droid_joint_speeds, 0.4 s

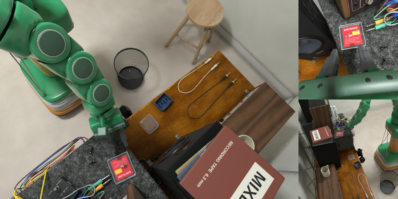R joints -15 9 22 30 51 -14 113, 744 -9 911, 67 -19 -72, -28 -96 -1, 46. Camera 803 -12 1568, -16 27 -95, 65 75 11

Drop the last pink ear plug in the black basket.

[0.05, 0.01, -0.01, -0.01, -0.01, 0.02, -0.03, 0.51]
